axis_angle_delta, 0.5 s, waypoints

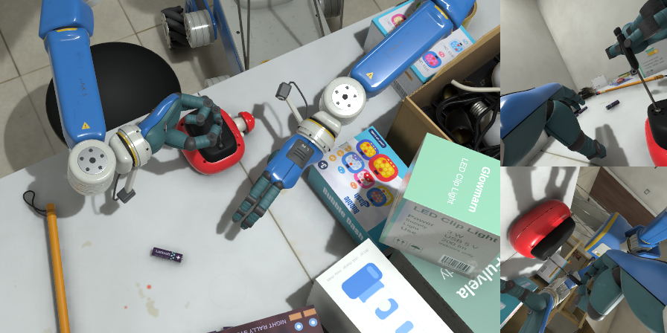R 521 -302 139, 31 95 -7, -95 31 -1, 0, tips 17 37 106, 19 52 108, 7 45 63. L 626 -287 51, 20 -62 -76, -66 49 -57, 85, tips 15 3 124, 21 -97 125, 4 -97 125. Base. Camera 1125 -508 1289, -41 17 -90, 29 96 6

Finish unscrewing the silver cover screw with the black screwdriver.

right position: -0.1 0.0 0.0; rotation: -0.69 0.72 0.10 0.2; thumb: 0.5 2.1 -1.4; index: 0.6 -2.2 -2.0; middle: 0.0 0.0 0.0
left position: 0.0 -0.1 -0.1; gripper: 8.5; thumb: 0.0 0.0 0.0; middle: 0.0 0.0 0.0
base: 0.0 0.0 0.0
